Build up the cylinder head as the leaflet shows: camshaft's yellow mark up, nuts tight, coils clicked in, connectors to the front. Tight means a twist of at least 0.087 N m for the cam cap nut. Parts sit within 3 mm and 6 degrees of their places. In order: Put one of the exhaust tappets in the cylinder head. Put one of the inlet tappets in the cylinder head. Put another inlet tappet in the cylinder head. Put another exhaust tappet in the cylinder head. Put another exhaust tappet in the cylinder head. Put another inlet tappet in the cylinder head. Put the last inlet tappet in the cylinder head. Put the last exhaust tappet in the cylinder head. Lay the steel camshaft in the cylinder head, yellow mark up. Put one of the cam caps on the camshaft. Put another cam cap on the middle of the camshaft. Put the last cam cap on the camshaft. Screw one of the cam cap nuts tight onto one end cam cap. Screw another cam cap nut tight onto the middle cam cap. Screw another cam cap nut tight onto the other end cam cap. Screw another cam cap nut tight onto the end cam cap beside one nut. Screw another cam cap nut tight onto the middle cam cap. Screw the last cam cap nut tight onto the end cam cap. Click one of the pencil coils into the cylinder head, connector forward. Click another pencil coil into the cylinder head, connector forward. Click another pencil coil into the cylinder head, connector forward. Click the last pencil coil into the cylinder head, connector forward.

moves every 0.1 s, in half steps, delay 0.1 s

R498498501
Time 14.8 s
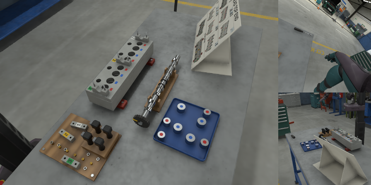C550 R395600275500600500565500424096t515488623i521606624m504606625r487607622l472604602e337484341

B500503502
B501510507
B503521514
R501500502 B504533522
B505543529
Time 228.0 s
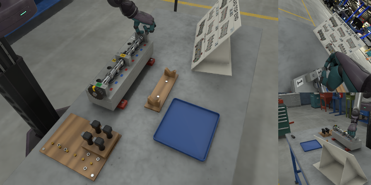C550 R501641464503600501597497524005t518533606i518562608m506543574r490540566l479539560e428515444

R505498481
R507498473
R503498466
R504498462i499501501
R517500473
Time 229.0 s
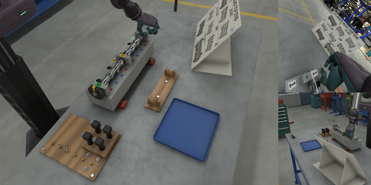C550 R507642461503600500597497524005t516533606i518562608m506543574r490540566l479539560e430518440

R492496531t503500500
R495496534
R480496522t505501499
R465498501t503502499
R464498480t500501500
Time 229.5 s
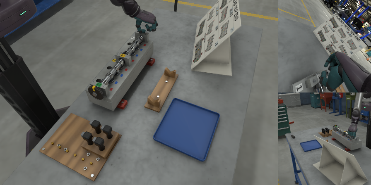C550 R504642466503600501597497524005t519532606i518562608m506543574r490540566l479539560e428516445

R482496473
R501498473
R507498475t499500500
R504498468
R501498465i500499499
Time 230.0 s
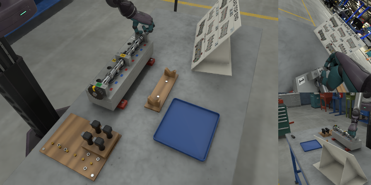C550 R502641462503600501597497524005t518533607i518563609m506543574r490540566l479539560e429515441

R515500481i501497498
R533498500i501497498
R530498518i500499500
R511500521
R494498523
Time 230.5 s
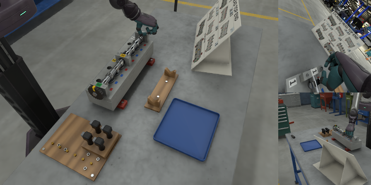C550 R507642460503600500597497524005t516532607i518561608m506543574r490540566l479539560e430518439

R489498526
R492498531
R494498531t504502499
R480498522
R465498501t504503498
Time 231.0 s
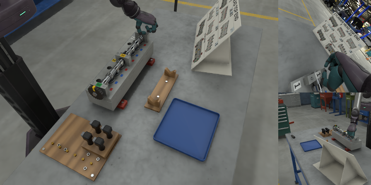C550 R505641465503600501597497524006t517532607i518561608m506543574r490540566l479539560e429518444

R465496483t500501500
R482494475
R499496473
R505498474t499499500
R502500468
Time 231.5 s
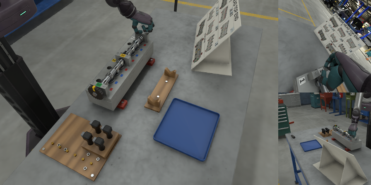C550 R501641463503600501597497524004t518533606i518561608m506543574r490540566l479539560e428515442

R504498462
R521498466
R539500475
R537500483
R516500502
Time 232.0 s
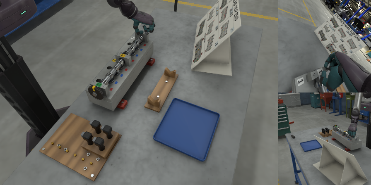C550 R506641459503600500597497524005t518532606i518561608m506543574r490540566l479539560e430517438

R495498526
R490496532
R492496531
R494496531
R480498522t504502499
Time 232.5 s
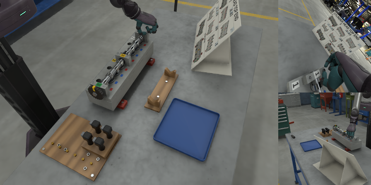C550 R505642463503600501597497524006t515531607i518561608m506543574r490540566l479539560e429517443

R465498501
R466498481t501501500e491484504
R484496473
R501498473t499500500
R505498474
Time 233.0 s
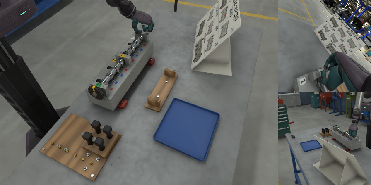C550 R501641464503600501597497524004t518533607i518561608m506543574r490540566l479539560e428515444

R502498468
R499498463
R507498475
R515496491
R516496496
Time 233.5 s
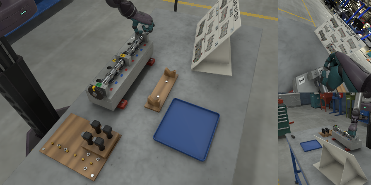C550 R501641463503600501597497525004t518533606i519561608m506543574r490540566l479539560e429516442

hold
hold
R499498504
hold
hold
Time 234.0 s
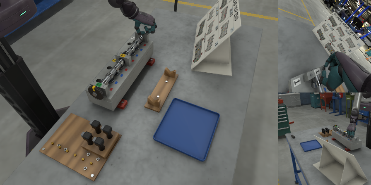C550 R504641462503600501597497524004t518533606i518561608m506543574r490540566l479539560e429516442

hold
R512500487
R523502481
R518502488
R503500505
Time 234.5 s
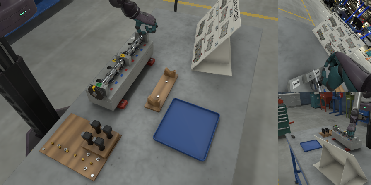C550 R506642460503600500597497524005t517532607i518561608m506543574r490540566l479539560e430518439

R491498520
R489496526
R492498531t502501500
R493496533t504501499
R479498524t505502499
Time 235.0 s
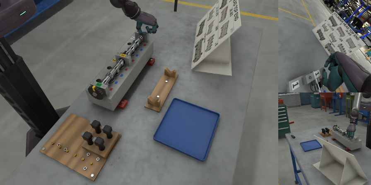C550 R505642463503600501597497524006t514531607i518561608m506543574r490540566l479539560e429517443

R466498506t504503498
R467498483t501501500
R484494475t499500500
R501498473
R505498474t499499500
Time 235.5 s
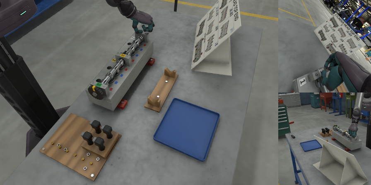C550 R501641464503600501597497524004t518534606i518561608m506543574r490540566l479539560e428515444

R502498468
R502498461
R516500469
R532500496
R528500518
